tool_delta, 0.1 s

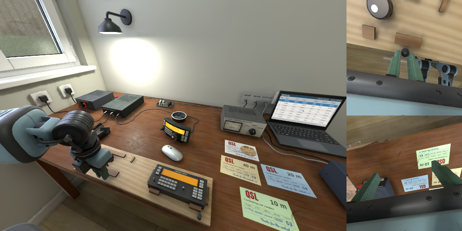R 381 243 54, 0 100 0, -95 0 31, 110. L -249 392 234, 1 100 0, 94 -1 -34, 16. Base. Camera 436, 0 53 85, 100 0 0

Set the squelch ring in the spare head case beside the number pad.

R500500500 L505527470501499526496 B500500500
